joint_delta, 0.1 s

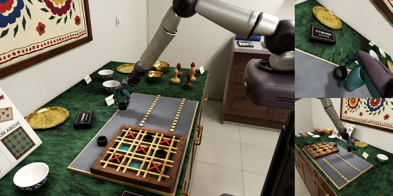R joints 1 73 -8 73 -23 -3 34, 707 -68 88, 0 0 -100, 98 -21 0, 38, tips 15 19 124, 24 72 125, 6 72 125, -10 40 59, -21 40 54. Torso joints 885. Base. Camera 256 861 643, 28 -84 -46, -95 -32 -1

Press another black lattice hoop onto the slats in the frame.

R412461445573549481529485t501516497i499491498m500492498r500501498l500500499 B500500500
